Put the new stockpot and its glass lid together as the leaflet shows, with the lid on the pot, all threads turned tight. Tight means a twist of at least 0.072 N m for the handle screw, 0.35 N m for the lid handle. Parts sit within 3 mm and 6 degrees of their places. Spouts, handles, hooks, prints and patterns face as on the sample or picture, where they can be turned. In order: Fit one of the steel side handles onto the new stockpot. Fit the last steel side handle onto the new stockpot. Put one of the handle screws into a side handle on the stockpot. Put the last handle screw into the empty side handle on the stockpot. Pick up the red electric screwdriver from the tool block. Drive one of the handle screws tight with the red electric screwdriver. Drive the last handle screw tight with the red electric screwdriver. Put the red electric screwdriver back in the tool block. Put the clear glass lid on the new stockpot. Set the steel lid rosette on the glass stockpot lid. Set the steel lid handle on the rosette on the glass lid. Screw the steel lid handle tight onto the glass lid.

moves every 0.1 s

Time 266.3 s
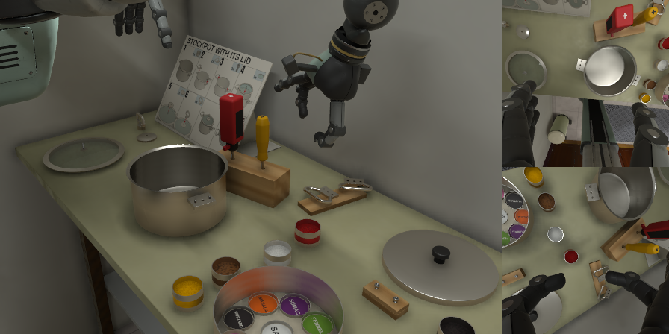C528 R524582443470593522466468589049t500466630i523602629m500532631r477602629e530502355 L447554492500600499565500424126t500576645i523426647m500426647r477426647e387460531

R509495500494497492500e500475521
R510494499494497492500e499475520
R511492497494497491500e498477518
R512492496494498491500e497478517
R512492495495499492500e497482513
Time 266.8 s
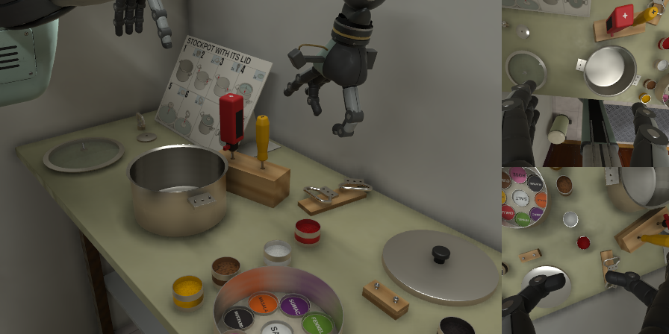C528 R531578441486599509458486589049t500466630i523602629m500532631r477602629e529489363 L447554492500600499565500424126t500576645i523426647m500426647r477426647e387460531

R512491495496499493500e496482512
R512492495496500494500e496483511
R511492495496500494500e496485511
R509492496497500495500e496487509
R507493496497500495500e497490507
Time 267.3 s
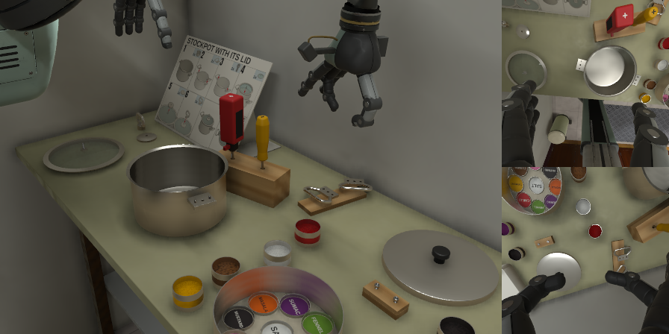C528 R538575439496600502457496590049t500466630i523602629m500532631r477602629e527480367 L447554492499600499565500424126t500576645i523426647m500426647r477426647e387460531

R506494497498500496500e498493507
R504496497e498494505
R502497498499500499500
hold
R499499499500500499500
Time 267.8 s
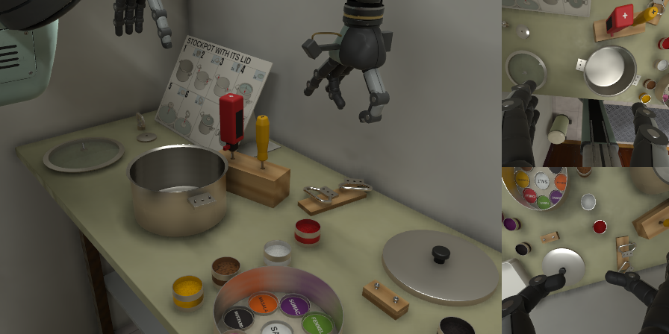C528 R540573438500600500457500590049t500466630i523602629m500532631r477602629e526477369 L447554492500600499565500424126t500576645i523426647m500426647r477426647e387460531

hold
hold
B500499501
B498496509
B495489522
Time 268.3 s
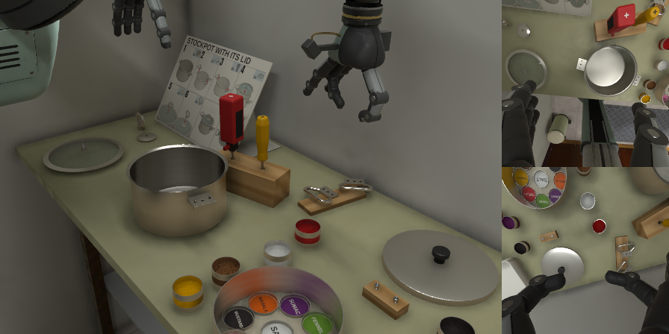C528 R540573439500600500456500590049t500466630i523602629m500532631r477602629e526477369 L446554492500600499566500425126t500576645i523426647m500426647r477426647e386460530

B491481537
B488474550
B486470559
B485466567
B484463572
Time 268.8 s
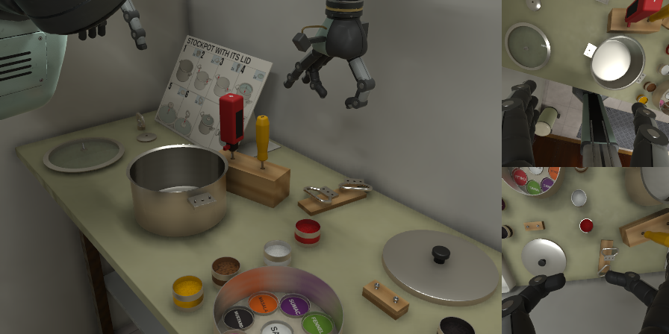C528 R535573453500600500437500578049t500466630i523602629m500532631r477602629e536477381 L431554484500600499581500441126t500576645i523426647m500426647r477426647e366460512

B484463572
B485464571
B486467565
B488472556
B490478545
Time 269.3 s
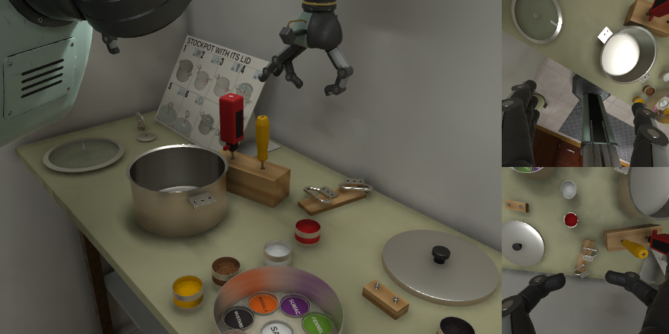C528 R527573468500600500420500560049t500466630i523602629m500532631r477602629e545477399 L419554473500600499593500462126t500576645i523426647m500426647r477426647e348460483

B493484532
B496492517
hold
hold
hold
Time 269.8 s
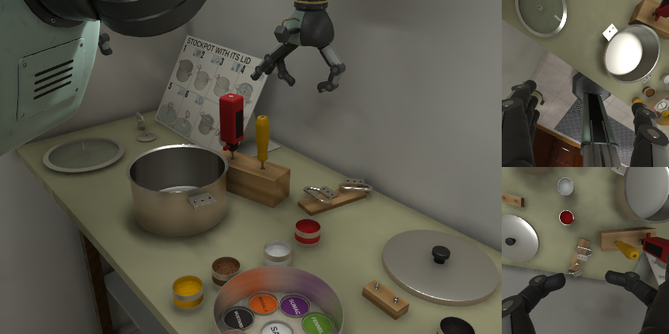C528 R524573471500600500418500557049t500466630i523602629m500532631r477602629e546477404 L416554471500600499594500466126t500576645i523426647m500426647r477426647e345460475

hold
hold
hold
hold
hold
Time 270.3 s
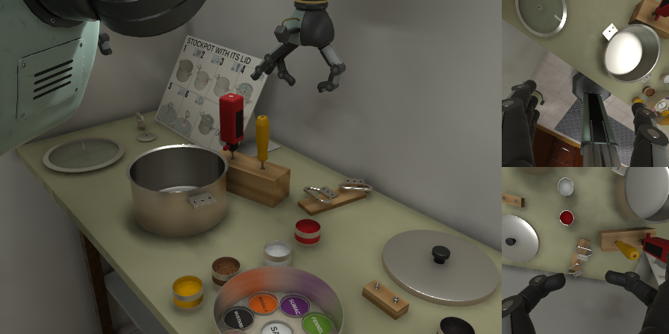C528 R524573470500600500418500557049t500466630i523602629m500532631r477602629e546477403 L416554471500600499594500466126t500576645i523426647m500426647r477426647e345460475

hold
hold
R501505501500501500500
R503512503500503500500
R506522507500505500500
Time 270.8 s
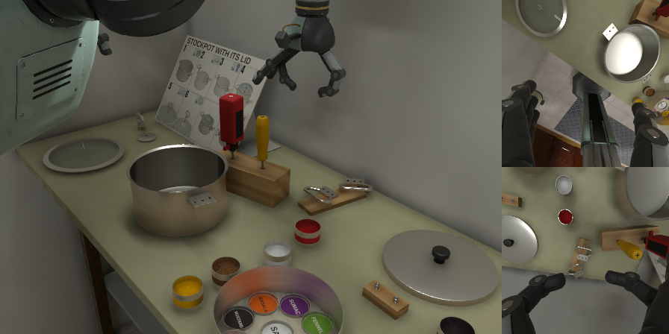C528 R525577472500600500419500559049t500466630i523602629m500532631r477602629e546479404 L416554471500600499594500466126t500576645i523426647m500426647r477426647e345460475

R510532511500506499500
R512542514500508499500e500532519
R514546516500509500500e498536521
R514547515500509500500e497538519
R514547516501509499500e495538518
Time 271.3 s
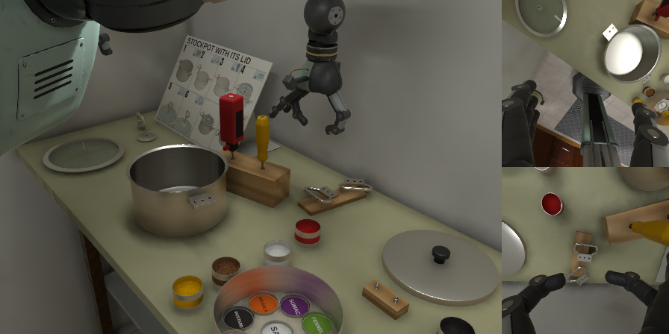C528 R533601481500600499429500571049t500466630i523602629m500532631r477602629e545495414 L416554471500600499594500466126t500576645i523426647m500426647r477426647e345460475

R514547515501510499500e491535520
R513547515501509499500e487533522
R512543514501508499500e485531522
R510537511501507500500
R506525507501505500500
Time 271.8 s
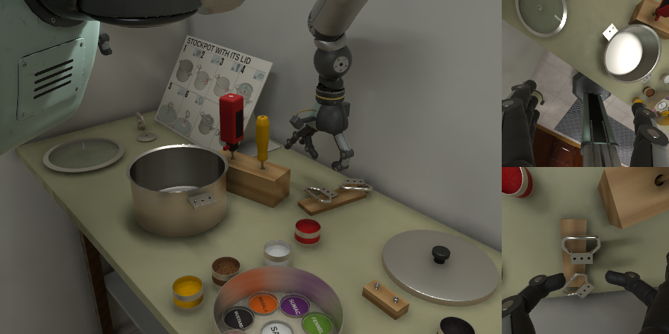C528 R539623489500600500441500580049t500466630i523602629m500532631r477602629e539512424 L416554471500600499594500466126t500576645i523426647m500426647r477426647e345460475

R503516503501503499500
R500506501501502499500
R500501499
R499499499500500500500
hold
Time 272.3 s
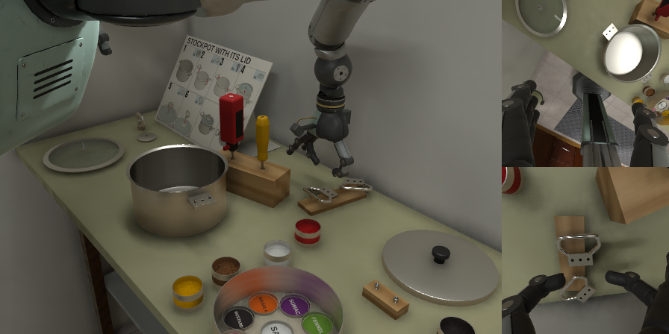C528 R540628490500600500443500582049t500466630i523602629m500532631r477602629e537516426 L416554471500600499594500466126t500576645i523426647m500426647r477426647e345460475

hold
R501505497
R502511496
R502519494
R503524495500501500500
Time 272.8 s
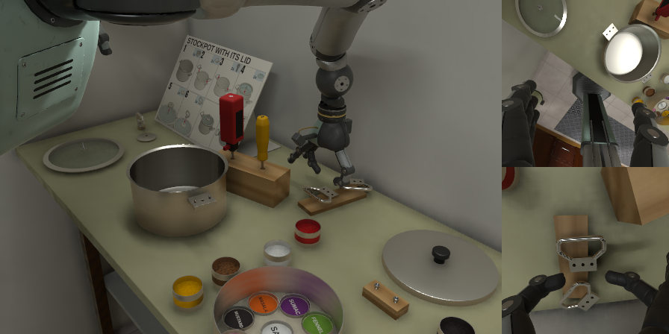C528 R541633489500600500443500582049t500466630i523602629m500532631r477602629e537519426 L416554471500600499594500466126t500576645i523426647m500426647r477426647e345460475

R501524496
R500519498
R499510498
hold
hold
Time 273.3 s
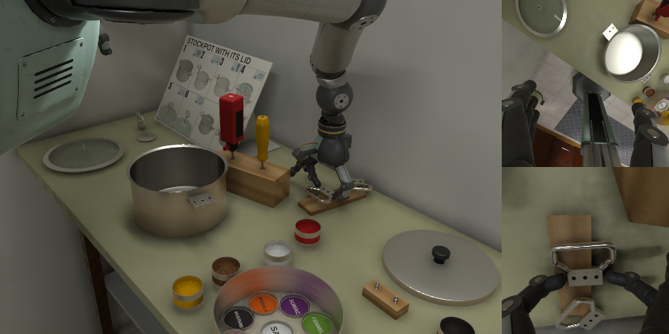C528 R541641488500600500444500583049t500466630i523602629m500532631r477602629e534525427 L416554471500600499594500466126t500576645i523426647m500426647r477426647e345460475

hold
R500500499t500501499m500498499
Rt500505499m500495499
R499500499
Rm500495500
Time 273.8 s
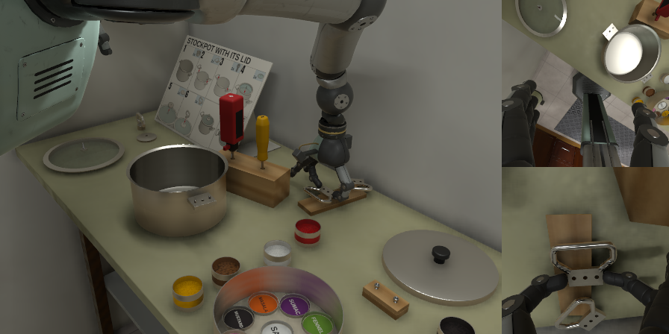C528 R541642488500600500444500583041t500469629i523602629m500528630r477602629e534525427 L416554471500600499594500466126t500576645i523426647m500426647r477426647e345460475

Rt500504500m500495500
Rt500506500m500495500
Rt500503499m500497499
Rt500504498i500498502m500495498r500498502
Ri500497503m500494497r500497503
Rt500505498i500496504m500492497r500496504
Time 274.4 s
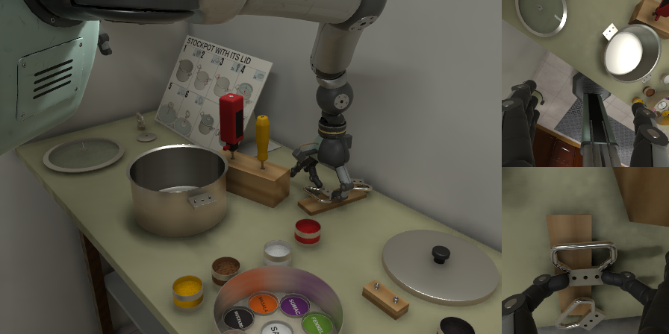C528 R541642488500600500444500583039t500471629i523601630m500527631r477601630e534525427 L416554471500600499594500466126t500576645i523426647m500426647r477426647e345460475

R499499499t500506498i500494505r500494505
R499496499i500494505m500491497r500494505 L496502501500499500500
R499489499t500507498i500494505m500490497r500494505 L492505505500497500500
R497471500t500507497i500493505m500489496r500493505 L486509510500494500500
R495454500t500508497i500495503m500488496r500495503 L481514515500491500500
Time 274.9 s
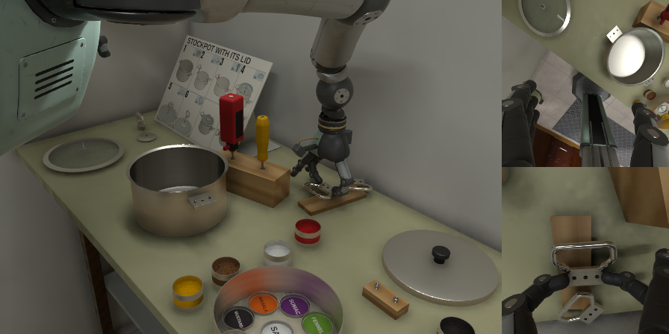C528 R541636488500600500444500583039t500471629i523593637m500527631r477593637e536522426 L413556474500600499596500471126t500576645i523426647m500426647r477426647e342462476

R492444500i500498501m500487495r500498501 L475519520501488500500
R490442500t500509496i500497502m500486494r500497502 L470522524501486500500
R489444501t500510496i500494503m500485494r500494503 L469523525501486500500
R489445501e502469497 L470522525501486500500e479517500
R488444502i500495503m500484493r500495503e499468498 L473520522501487500500
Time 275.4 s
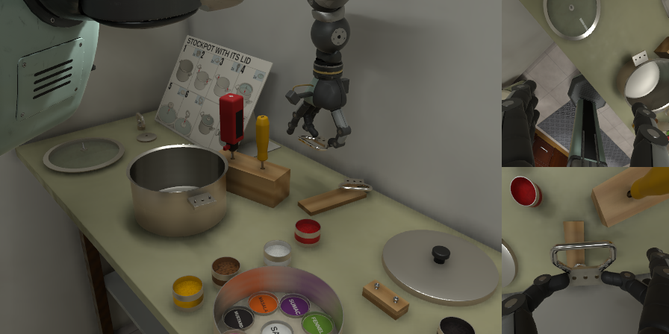C528 R537609489500600500444500583039t500471629i523587641m500527631r477587641e542504420 L400567485500600499600500493126t500576645i523426647m500426647r477426647e330472477

R484447501i500494503r500494503e497472499 L478516517501490500500
R472454502e494479503 L485511511501493500500
R461462504500500501500e488478509 L491506506500495501500
R453473505i500497501r500497501e482476514 L496502503
R447479505e480485518
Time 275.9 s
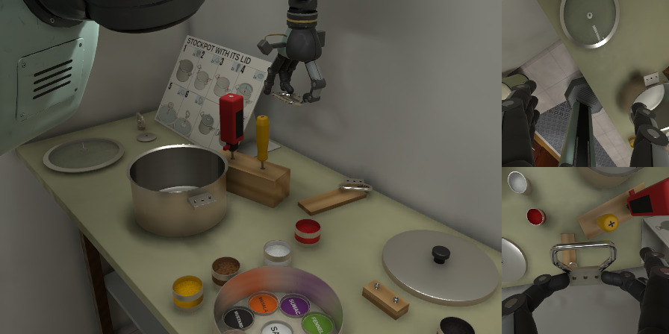C528 R523585490500600500444500583038t500471630i523580644m500527631r477580644e538490422 L392574493500600499600500508126t500576645i523426647m500426647r477426647e325476477

R445485505e480496520
R447489505500499500500
R456493504500489500500 L500499498
R468495502500479501500
R475497501500471501500
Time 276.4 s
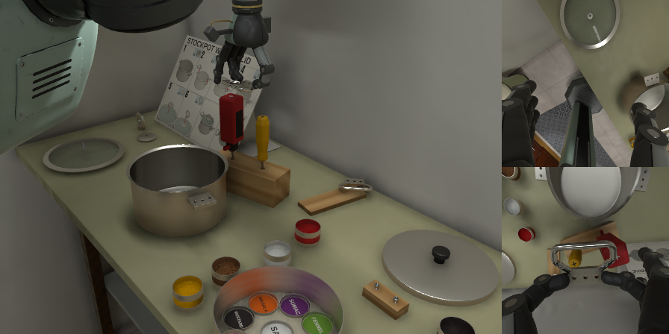C528 R496579493501600500435501576038t500471630i523578645m500527631r477578645e529487430 L392574493500600500600500508126t500576645i523426647m500426647r477426647e325476477

R479498501500467501500
R482499501500466500500
R482499501500465500500e485491508
R482499501500466500500
R482498501500466501500
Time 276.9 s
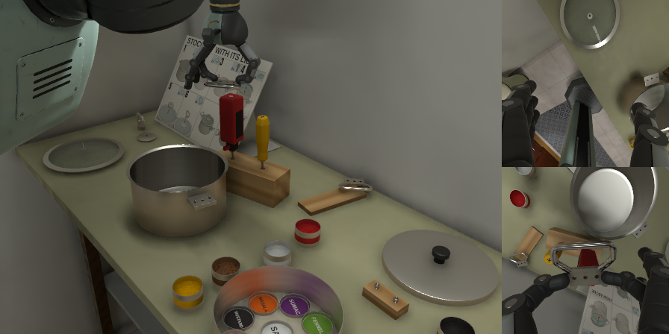C528 R485579494500600500403500524038t500471630i523578645m500527631r477578645e522483434 L392574493500600500600500508126t500576645i523426647m500426647r477426647e325476477

R481499500500465501500
R482499501501465500500
R482500501501466500500
R482500500500466500500e482492507
R481500500500466500500
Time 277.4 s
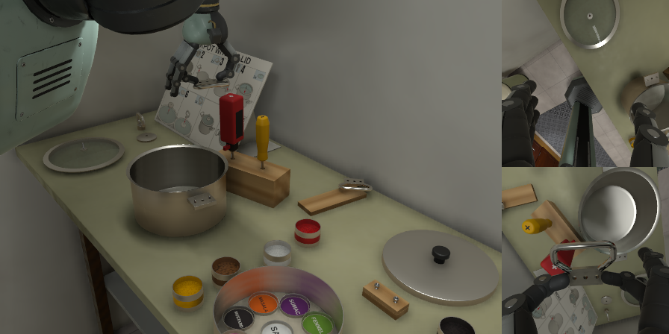C528 R474579495500600500411500455038t500471630i523578645m500527631r477578645e514480438 L392574493500600500600500508126t500576645i523426647m500426647r477426647e325476477

R481500501500465500500
R482500501501465500500
R482501501501465500500
R482501500500466500500
R482501500500466500500
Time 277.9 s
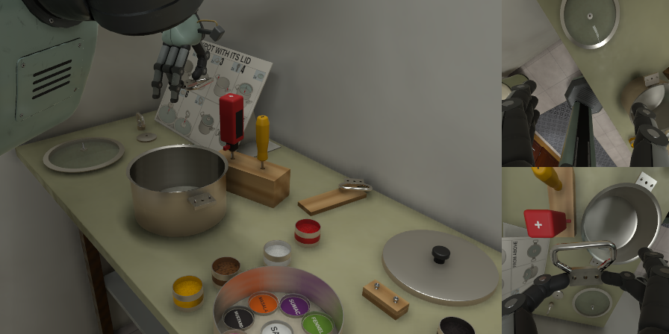C528 R464580496500600500457500410038t500471630i523578645m500527631r477578645e505477441 L392574493500600500600500508126t500576645i523426647m500426647r477426647e325476477

R483502501500466501500e481494505
R485504500500466500500
R485505500501466500500
R486506500501466500500
R488507500501466500500
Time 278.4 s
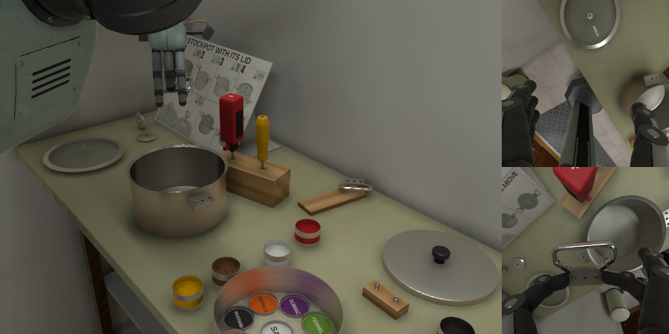C528 R455583497500600500521500402038t500471630i523578645m500527631r477578645e496474443 L391574493500600500600500508126t500576645i523426647m500426647r477426647e325476477

R489509500500466500500
R490511499500465500500e486506506
R491513499500466500500e492512507
R493514499501466500500e496517508
R493515499501465500500e496517507
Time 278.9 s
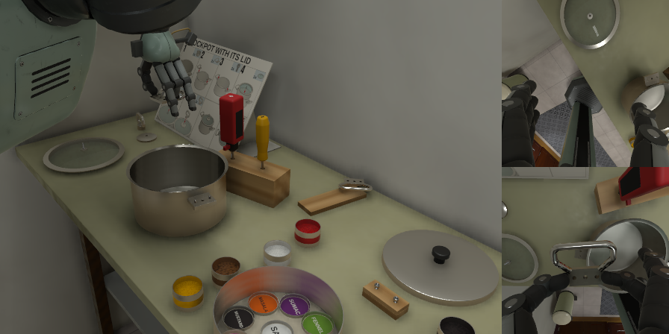C528 R449590498500600500576500435038t500471630i523578645m500527631r477578645e490478446 L391574493500600500600500508126t500576645i523426647m500426647r477426647e325476477

R494516499500466500500e496518507
R494516499500466500500e496519507
R494516499500465500500e496517506
R494517498500465500500e495518506
R494517499500465500500e495519506
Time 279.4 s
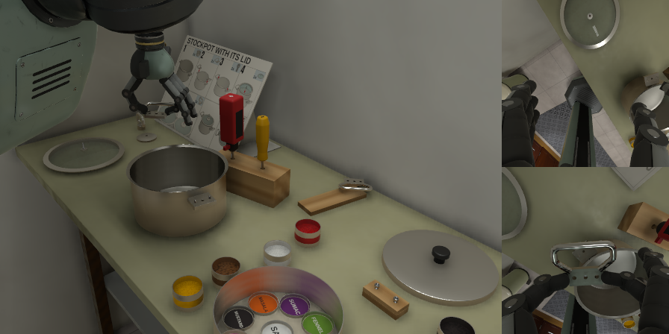C528 R446600498500600500600500494038t500471630i523578645m500527631r477578645e488487449 L392574493500600500600500508126t500576645i523426647m500426647r477426647e325476477

R495516499501466500500e495517505
R495515499501468500500e496519505
R496513498500472500500e494515504
R497509499500479500500
R498505499501486500500
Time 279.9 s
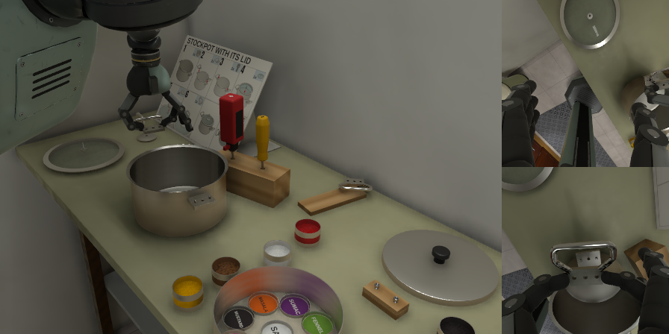C528 R443608498500600500589500546038t500471630i523578645m500527631r477578645e486494451 L392574493500600500600500508126t500576645i523426647m500426647r477426647e325476477

R499502499501493500500
R500499498500498500500
hold
R501499499
hold
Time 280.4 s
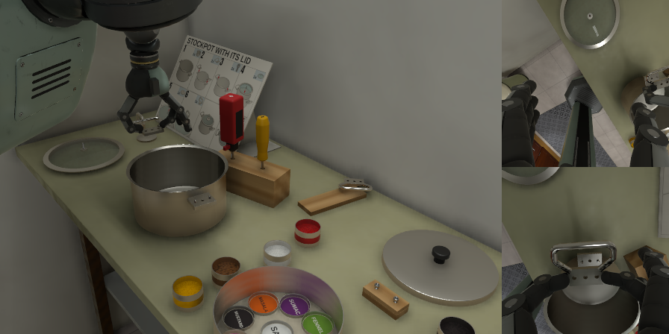C528 R442608498500600500585500552038t500471630i523578645m500527631r477578645e485494451 L392574493500600500600500508126t500576645i523426647m500426647r477426647e325476477

hold
R501499498 L501499498
R502499498 L501498497
hold
hold
hold
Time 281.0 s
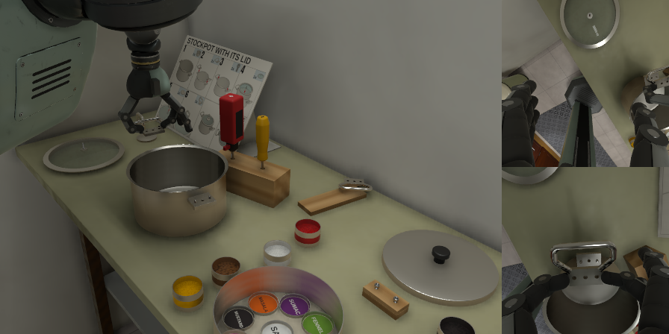C528 R443609498500600500586500552038t500471630i523578645m500527631r477578645e485494451 L392574493500600500600500508126t500576645i523426647m500426647r477426647e325476477

R502502498
R503507499
R505513499
R505516499
R504517498e502518502
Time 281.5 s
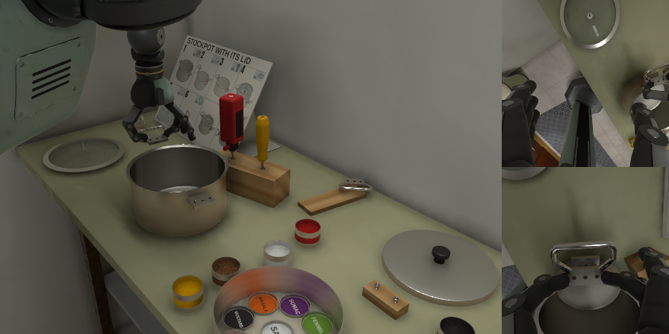C528 R444615499500600500586500552038t500471630i523578645m500527631r477578645e485497452 L392574493500600500600500508126t500576645i523426647m500426647r477426647e325476477

R502514498t500511495m500484494e502519502
R501508498e501513501 L501499498
Re501506501
hold
hold
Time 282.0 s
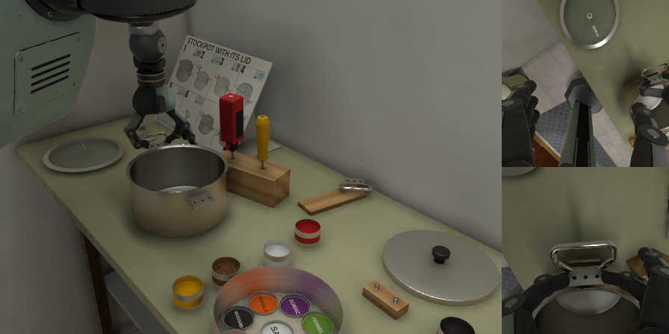C528 R445618498500600500586500552038t500471630i523578645m500527631r477578645e487502452 L392574493500600500600500508126t500576645i523426647m500426647r477426647e325475477

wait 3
R500498499
hold
R501498499
hold
hold
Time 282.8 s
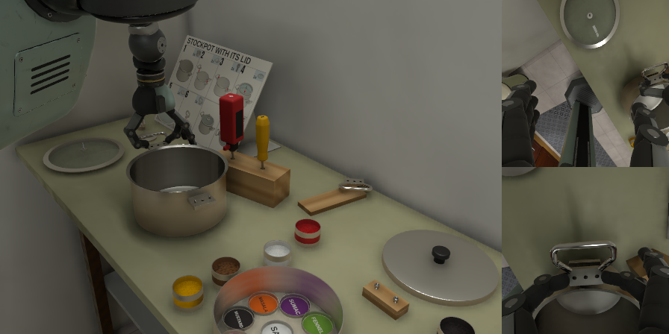C528 R444618499500600500586500552038t500471630i523578645m500527631r477578645e487502452 L392574493500600500600500508126t500576645i523426647m500426647r477426647e325475477

R500500498501501500500
R500501498501502500500
R501501498
R501502498
R501504498
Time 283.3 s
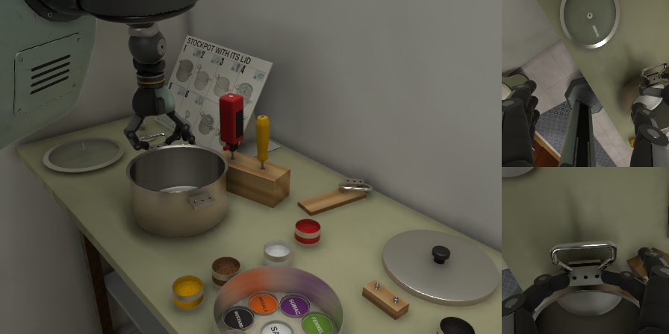C528 R444619499500600501587500550038t500471630i523578645m500527631r477578645e487503452 L392574493500600500600500508126t500576645i523426647m500426647r477426647e325475477

R501504498
R501502498
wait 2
Rt500505498m500491497
R501499498t500499500m500499500
R501498498m500501500
R501497498t500499500
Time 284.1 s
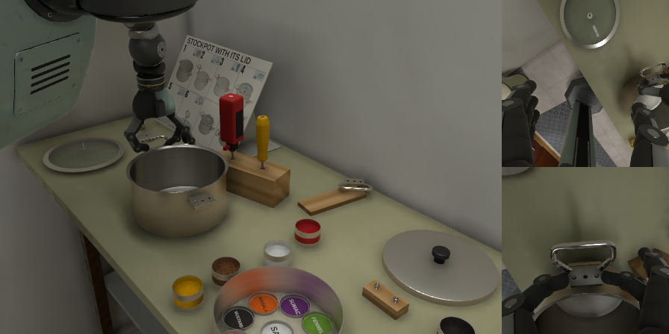C528 R445620498500600500586500550039t500471629i523578645m500527631r477578645e487504452 L392574493500600500600500508126t500576645i523426647m500426647r477426647e325475477

R500494499t500498500m500502500
R500488499501502500500t500496500i500511494m500504500r500511494
R502475499501509500500t500495500i500517491m500505500r500517491
R504466499500518500500
R506468499499527500500t500498500i500512492m500502500r500512492
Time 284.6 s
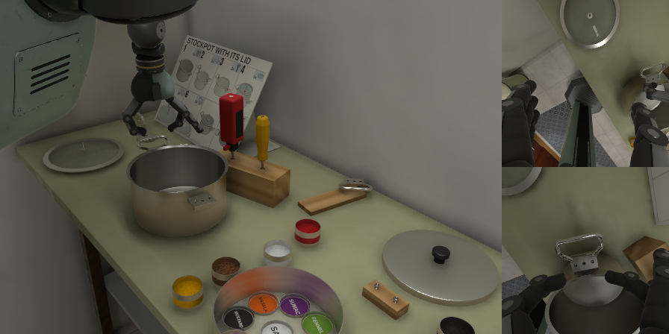C528 R445609499500600501594500533048t500466629i523594636m500532631r477594636e490498451 L392574493500600500600500508126t500576645i523426647m500426647r477426647e325475477

R506475498499532500500i500509493r500509493
R507477498500534500500i500507494r500507494
R507478498500534500500
R507478499500534500500i500502498r500502498
R506478499500534500500i500503497r500503497
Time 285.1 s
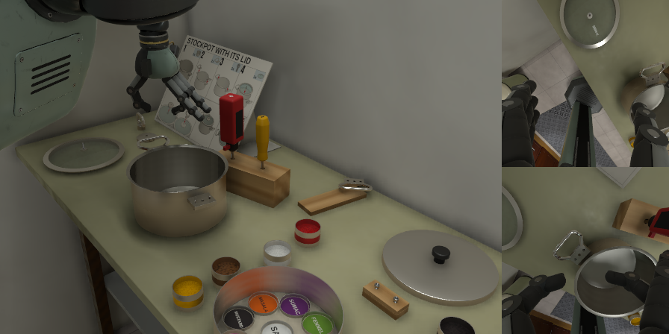C528 R449597499501600501596500471049t500466630i523599632m500533631r477599632e496495449 L392574493500600500600500508126t500576645i523426647m500426647r477426647e325475477

R506478498500534500500
R507478498500535500500e505491497
R508480498500534500500e504486496
R509482498500533500500i500503497e503486496
R511484499500534501500e505489496
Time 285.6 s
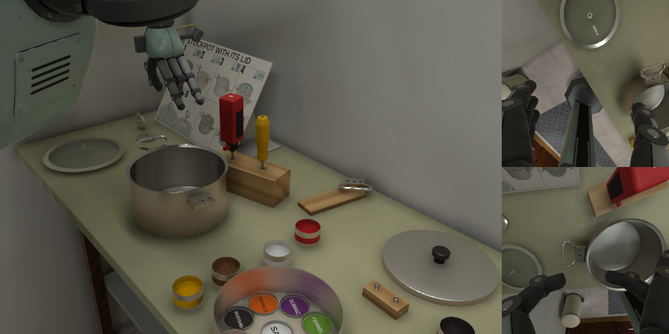C528 R453586498501600501558500419049t500466630i523600632m500533631r477600632e500490447 L392574493500600500600500508126t500576645i523426647m500426647r477426647e325475477

R513485499500534501500e507493496
R516488498500534500500i500503498e508492495
R518490498500534500500e509494495
R520492498500534500500i500504497e509494495
R521494498500534500500i500502498e509495495
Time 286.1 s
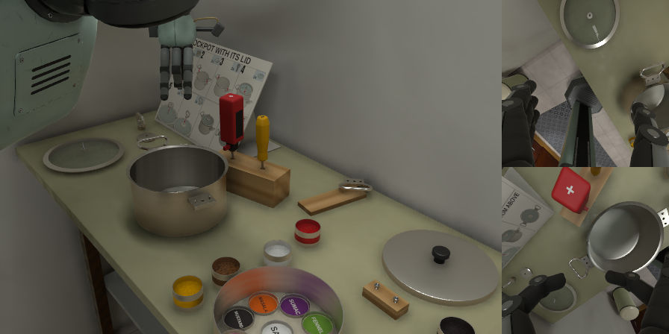C528 R462581498501600500498500400049t500466630i523603629m500533631r477600632e506485444 L392574493500600500600500508126t500576645i523426647m500426647r477426647e325475477

R522495498500534500500e512500495
R523497498500534500500e511499495
R523498498500534500500i500502498e510497494
R523497498500534500500i500503497e512501494
R523497497500534500500e513505495
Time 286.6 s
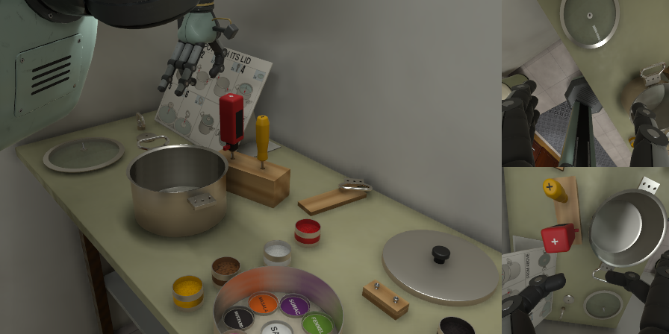C528 R474579498500600500438500421049t500466630i523600631m500533631r477600632e513484440 L392574493500600500600500508126t500576645i523426647m500426647r477426647e325475477

R523498498500535500500e510499494
R523499498500534500500e509498494
R523499497500533500500
R523499498500534500500
R522500498500534500500e508500495
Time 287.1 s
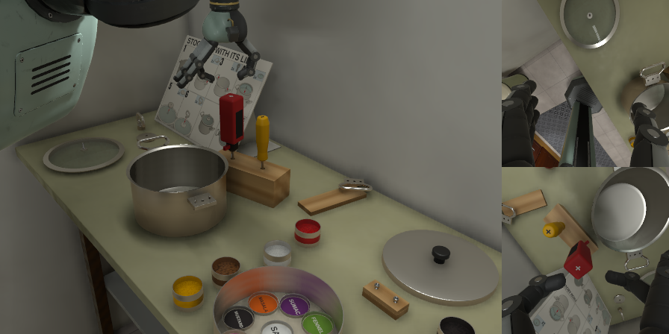C528 R486579498500600499403500474049t500466630i523600631m500533631r477600632e520485436 L392574493500600500600500508126t500576645i523426647m500426647r477426647e325475477

R523500498500534500500e507499495
R522499497500534500500e509504495
R523499497500535500500e510506495
R522499498501534499500e506499495
R522500498500533499500e505500496
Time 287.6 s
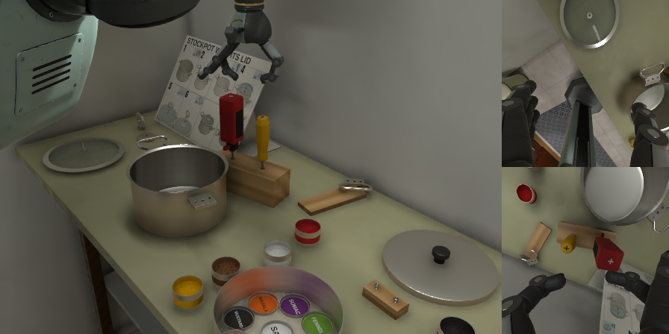C528 R498579498500600500407500538049t500466630i523600631m500533631r477600632e525485433 L392574493500600500600500508126t500576645i523426647m500426647r477426647e325475477

R524501498500532500500e508505495
R536505498500523500500
R548510497500513500500
R553514496500506500500
R552519496
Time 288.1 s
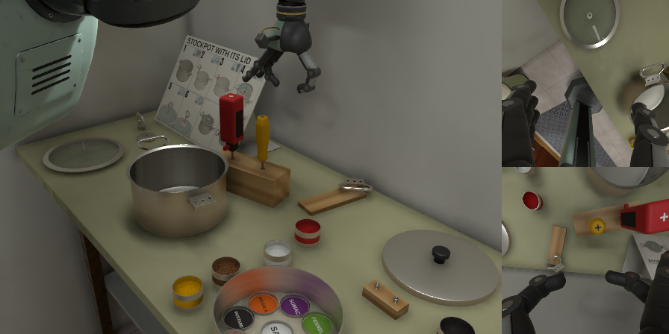C528 R518583498500600499423500564049t500466630i523600631m500533631r477600632e532489428 L392574493500600500600500508126t500576645i523426647m500426647r477426647e325475477

R549525497
R543531497
R536540497
R529544498
R526546498
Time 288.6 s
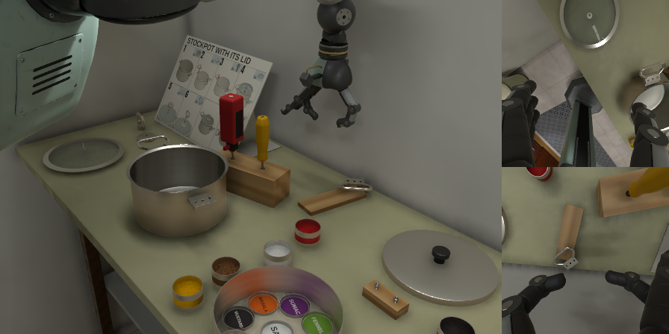C528 R540602498499600499423500564049t500466630i523600631m500533631r477600632e535501428 L392573493500600500600500508126t500576645i523426647m500426647r477426647e325475477

R525548497
R522544497501499499500
R519537497
R514528498
R509517498
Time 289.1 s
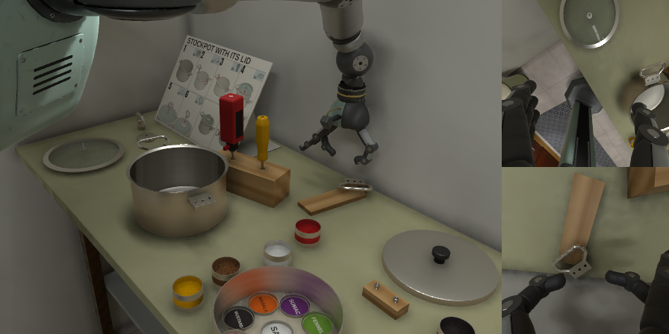C528 R552626497499600500423500564049t500466630i523600631m500533631r477600632e530518432 L392573493500600500600500508126t500576645i523426647m500426647r477426647e325475477

R504507498
R500501499500500499500
hold
R499499498
hold
Rt500501499i500502498m500498499r500503497
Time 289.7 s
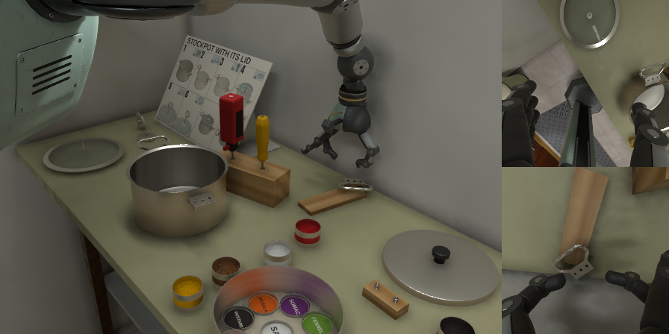C528 R552627498500600500423500564049t500466630i523600631m500533631r477600632e528521433 L392574493500600500600500508126t500576645i523426647m500426647r477426647e325475477

R498500497500498500500t500505499m500495499
R498501496500495500500t500508499m500492499e497507501
R497502496500491500500t500510500m500489500e497508500
R496504495500487500500t500506500m500495500e498507500
R496505495500484500500t500504500m500495500
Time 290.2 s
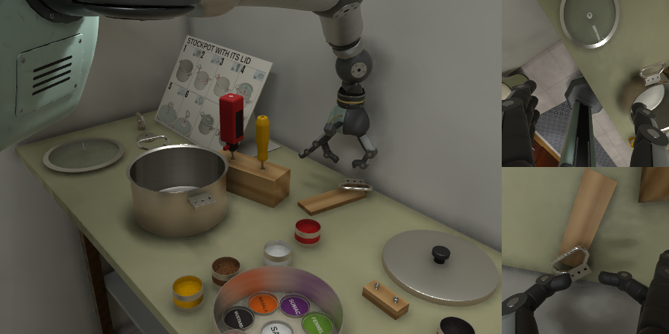C528 R551628497500600500415500553031t500474629i523600632m500523631r477599632e529522432 L392573493500600500600500508126t500576645i523426647m500426647r477426647e325475477

R495506495500482500500t500502500m500496500
R495507494500481500500t500502500
R495508494500481500500t500503500
R496512495500482501500t500499500e495512500
R496516496500484501500t500502499i500502498m500495498r500503498e492518502
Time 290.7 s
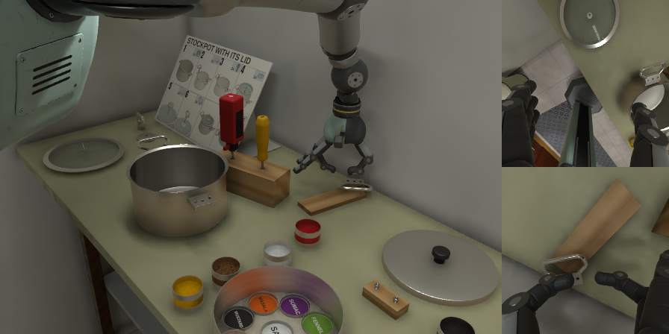C528 R549633495500600500402500521025t500477629i523600632m500519631r477599632e530523431 L392574493500600500600500508126t500576645i523426647m500426647r477426647e325475477

R497518496500491500500t500501500i500503497m500499500r500503497e489518503
R499515498t500501499m500498499r500503497e487515504
R499508498t500502500m500502501e490511504
Re494506502
hold
